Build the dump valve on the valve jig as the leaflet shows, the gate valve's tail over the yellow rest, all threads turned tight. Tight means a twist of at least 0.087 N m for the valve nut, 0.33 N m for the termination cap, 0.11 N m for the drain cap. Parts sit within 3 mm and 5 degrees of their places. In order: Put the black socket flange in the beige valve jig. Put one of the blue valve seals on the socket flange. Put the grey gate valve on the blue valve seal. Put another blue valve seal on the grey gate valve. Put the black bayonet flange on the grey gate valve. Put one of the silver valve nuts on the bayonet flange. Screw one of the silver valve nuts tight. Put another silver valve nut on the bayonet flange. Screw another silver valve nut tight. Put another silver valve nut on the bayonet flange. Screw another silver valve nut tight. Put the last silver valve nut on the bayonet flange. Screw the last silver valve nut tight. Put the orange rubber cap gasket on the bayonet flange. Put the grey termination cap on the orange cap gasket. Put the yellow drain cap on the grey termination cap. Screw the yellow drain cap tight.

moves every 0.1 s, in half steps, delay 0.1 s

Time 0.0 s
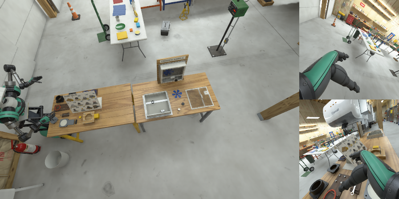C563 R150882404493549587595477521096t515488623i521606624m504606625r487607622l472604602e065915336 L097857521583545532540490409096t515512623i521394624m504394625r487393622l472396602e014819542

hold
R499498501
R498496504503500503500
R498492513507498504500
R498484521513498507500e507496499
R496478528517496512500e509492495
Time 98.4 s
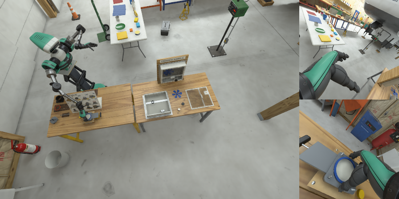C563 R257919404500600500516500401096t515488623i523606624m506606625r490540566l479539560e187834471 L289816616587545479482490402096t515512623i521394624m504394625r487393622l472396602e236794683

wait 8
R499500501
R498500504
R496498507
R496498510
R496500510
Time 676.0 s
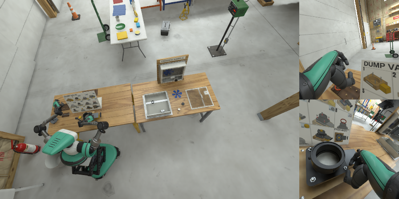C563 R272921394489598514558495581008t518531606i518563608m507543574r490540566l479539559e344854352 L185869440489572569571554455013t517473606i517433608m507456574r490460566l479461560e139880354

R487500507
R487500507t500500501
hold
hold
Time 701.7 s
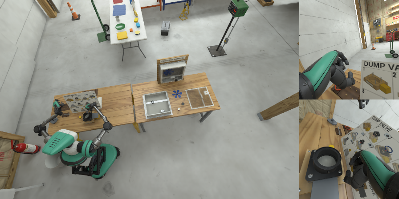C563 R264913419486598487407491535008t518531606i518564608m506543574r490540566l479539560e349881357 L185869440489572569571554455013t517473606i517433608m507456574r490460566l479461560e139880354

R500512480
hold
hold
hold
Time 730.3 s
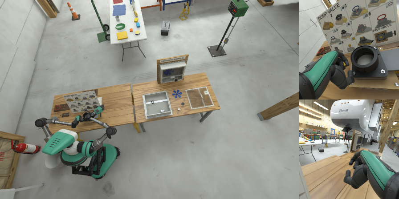C563 R316887426510572568579452538008t518531606i518564608m506544574r491541566l479539560e364868340 L242915395511598516549509413008t518469606i518436608m506457574r490460566l479460560e168843361

L423490562500550500500e370580442
L435498562500562500500
L453500558499570499500
L480500552499576499500
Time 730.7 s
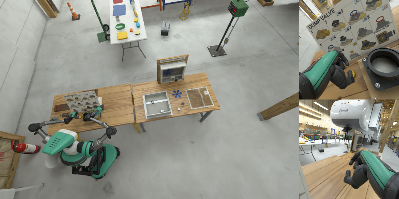C563 R315887426510572568579452538008t518531606i518564608m506544574r491541566l479539560e364868340 L228912407515598511518508402008t518469606i518436608m506457574r490460566l479460560e143857350

L505502543501578499500
L536504529501574499500e503512511
L559506516500566497500e522496532
L572506503500552497500e534488542
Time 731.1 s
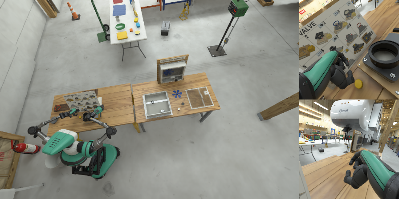C563 R315887426511572568579452538008t518531606i518564608m506544574r491541566l479539560e364868340 L227913416518598501465508407008t518469606i518436608m506457574r490460566l479460560e137866346

L574508493500538497500e537488542
L560506490501524499500e532490533
L541502491501512499500e524490522
L521500493
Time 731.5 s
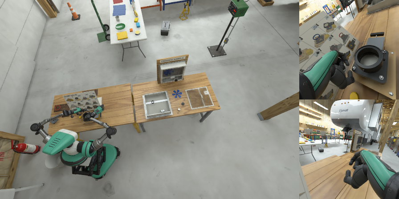C563 R316887426511572568579452538008t518531606i518564608m506544574r491541566l479539560e364868340 L241914415518598496439508421008t518469606i518436608m506457574r490460566l479460560e144863354

hold
hold
hold
L499504501
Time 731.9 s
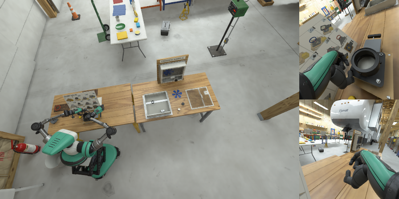C563 R315887426511572568579452538008t518531606i518564608m506544574r491541566l479539560e364868340 L244914415519598496438509422008t518469606i518436608m506457574r490460566l479460560e146862356

L499508501
L496514501
L496516501499500499500
L497516503
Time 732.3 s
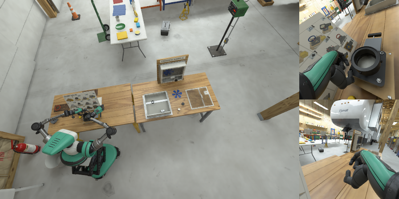C563 R315887426511572568579452538008t518531606i518564608m506544574r491541566l479539560e364868340 L243916415519598496438509422008t518469606i518436608m506457574r490460566l479460560e145863356

L499512501
L500512500
L501510499
L501510499
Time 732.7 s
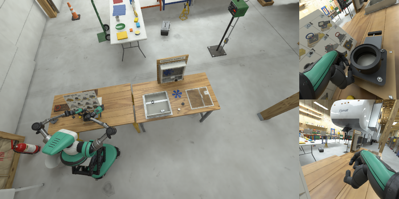C563 R315887426511572568579452538008t518531606i518564608m506544574r491541566l479539560e364868340 L243919415519598495438509422008t518469606i518436608m506457574r490460566l479460560e145864356

L499506499
L499504499
hold
hold
hold
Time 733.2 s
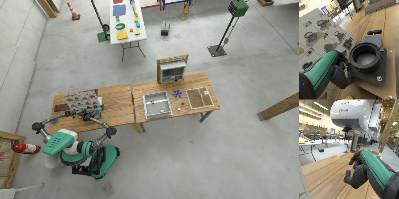C563 R315887426511572568579452538009t518531606i518564608m506544574r491540566l479539560e364868340 L243920415519598495438509422008t518469606i518436608m506457574r490460567l479461560e145865356

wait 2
L501500501t500496501i500505500
L503500503501498501500
Lt500496500i500506499
Li501506500
L500502500t500501500i501506500
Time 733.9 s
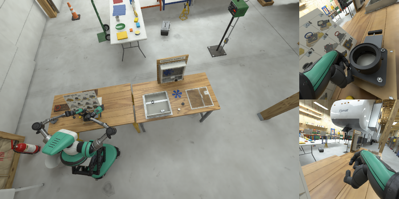C563 R315887426511572568579452538009t518531606i518564608m506544574r491540566l479539560e364868340 L243920415519598496439509421002t517466606i518441608m506457574r490460567l479461560e146865357

Lt500503500i501505500
Lt500501500i500501499
Lt501493497i501507496m500500499r500500498l500500499
Lt501486494i502512492m500500497r500500497l500500497
Lt502482491i503515490l501500497
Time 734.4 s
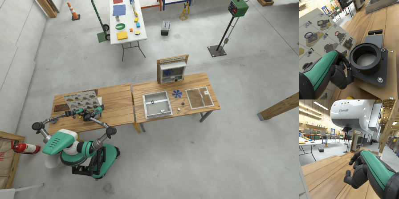C563 R315887426511572568579452538009t518531606i518564608m506544574r491540566l479539560e364868340 L243920416519598496439509421000t517467606i519446608m506456574r490460566l479461559e146865357

Lm500500497r500500497
Li503516489m500500497r500500497l501499498
Lt502483490m500500497l501500498
Lm500500497r500500497l500500498
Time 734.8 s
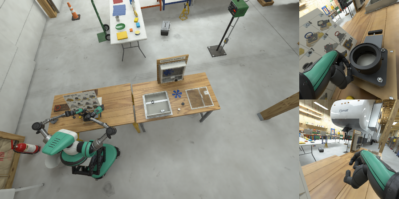C563 R315887426511572568579452538008t518531606i518564608m506544574r491541566l479539560e364868340 L243920415519598496439509421000t517465606i519446608m506456570r490460562l479460556e146865357

Lm500500497l500500498
hold
L501502499500502500500m500500497r500499497l500499498
L501502499500512500500
L501502499500522500500
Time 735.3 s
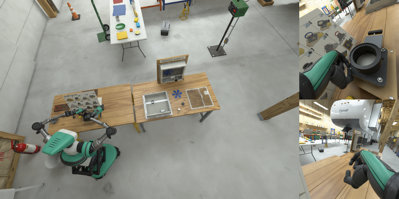C563 R315887426511572568579452538008t518531606i518564608m506544574r491541566l479539560e364868340 L243920416519598496439509422000t517465606i519446608m506456566r490460559l479460553e146865357

L501502499499528499500m500499498r500499498l500499498
L503502497499530499500
L503502497500530500500
L503502497500528500500
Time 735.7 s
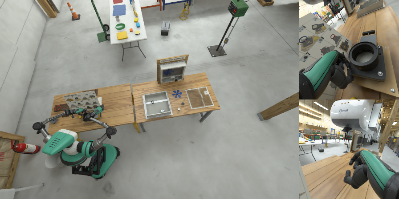C563 R315887426511572568579452538008t518531606i518564608m506544574r491541566l479539560e364868340 L243920416518598492426508433000t519465607i519446608m506455563r490458556l478458551e146868358

L503502497500528500500r500499499
L503502497500528500500
L503502497500520500500
Le503498503
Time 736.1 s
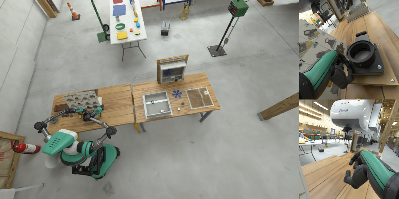C563 R315887426511572568579452538008t518531606i518564608m506544574r491541566l479539560e364868340 L243920416516598489414508450000t520466607i519446609m506455563r490457556l478458551e147871360

hold
hold
L500500500500500500500
hold
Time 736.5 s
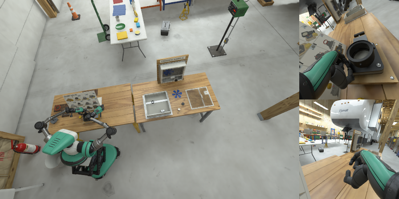C563 R315887426511572568579452538008t518531606i518564608m506544574r491541566l479539560e364869340 L243920416516598489413508451000t520466607i519446609m506455563r490457555l478458551e147870360

hold
hold
L500500500500500500500
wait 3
Lt499483490
Lt499491496i502509495
L502502496500502500500t500501500i500501500
Li499499500
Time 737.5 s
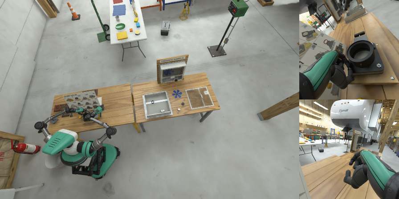C563 R315887426511572568579452538008t518531606i518564608m506544574r491541566l479539560e364869340 L243920416516598489413508451001t519466607i520446609m506455563r490457555l478458551e147870360

Lt501502500i499498500
Lt500503500i499497500
Lt500504501i499496500m500500501r500500501
Lt499506501i499492499m500501505r500502505l501501504
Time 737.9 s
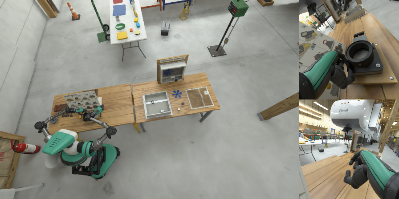C563 R315887426511572568579452538009t518531606i518564608m506544574r491540567l479539560e364869340 L244920415515598489413508452004t520468607i519443609m506455563r490457555l478458551e147870360

Lt498504501i499494499m500500506r500501505
Lt498501499m500500506r500501505l501501504
Lt499498499m500500506r500501506l501501505
Lt499497499m500501505
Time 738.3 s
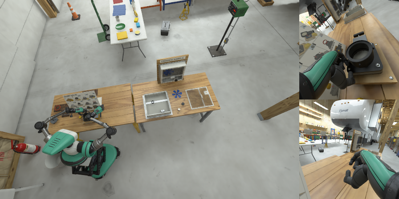C563 R315887426511572568579452538009t518531606i518564608m506544574r491540566l479539560e364869340 L243920415515598489413508452011t518472607i518437608m506456569r491459561l478460555e147870360

Ll501501504
Lm500500502
Lr499500501
hold
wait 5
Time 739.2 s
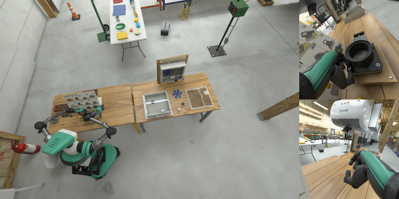C563 R315887426511572568579452538009t518531606i518564608m506544574r491540566l479539560e364869340 L243920415515598489413508452010t517471607i518436608m507456574r490460566l479461560e147870360

hold
hold
L499500499
hold
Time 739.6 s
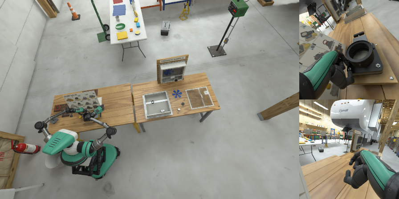C563 R316887426511572568579452538009t518531606i518564608m506544574r491540566l479539560e364869340 L244920415515598489413508452008t517470606i518436608m507456574r490460566l479461560e147870360

hold
hold
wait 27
L500494500t500501500i500499499
L500486500t500503500i500497499
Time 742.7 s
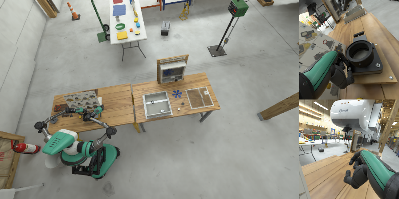C563 R315887426511572568579452538009t518531606i518564608m506544574r491540566l479539560e364869340 L243920415515598489413508452008t517469606i518436608m507456574r490460566l479461560e147870360

L500474500
L500466500
L500460500
L501460499
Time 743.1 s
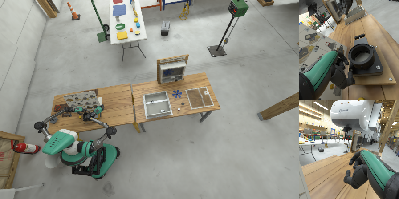C563 R315887426511572568579452538008t518531606i518564608m506544574r491541566l479539560e364869340 L243914415515598489413508452012t517472606i518434607m507456574r490460566l479461560e147869360

L501470499
L500480500
L500490500
hold
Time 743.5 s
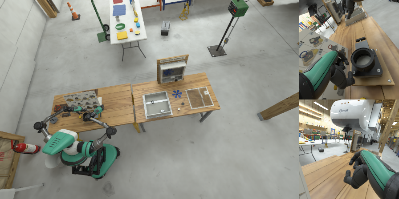C563 R315887426511572568579452538008t518531606i518564608m506544574r491541566l479539560e364869340 L244909415515598489413508452012t517472606i518433607m507456574r490460566l479461560e147868360

hold
Li500500501
Lt501503504i499496506m499500504
Lt501513514i500484516m499498521
Lt500526518i501470516m498478542
Lt499533513i506468510m500445545
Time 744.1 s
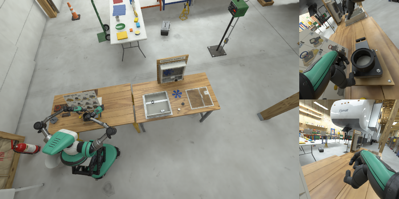C563 R315887426511572568579452538008t518531606i518564608m506544574r491541566l479539560e364869340 L244909415515598489413508452033t518484619i517417623m505454596r490460566l479461560e147868360

Lt500527505i505478502m501446530
Lt498514499i505491499m502458510
Lt498506498i502497499m501481500
hold
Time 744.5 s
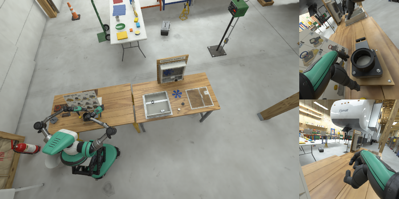C563 R315887426511572568579452538008t518531606i518564608m506544574r491541566l479539560e364869340 L244909415515598489413508452096t517510624i523397625m506399626r490460566l479461560e147868360

hold
Li501498499
hold
hold
R510486499500502500500 L489490503501500499500t500497501i501500500m500504500
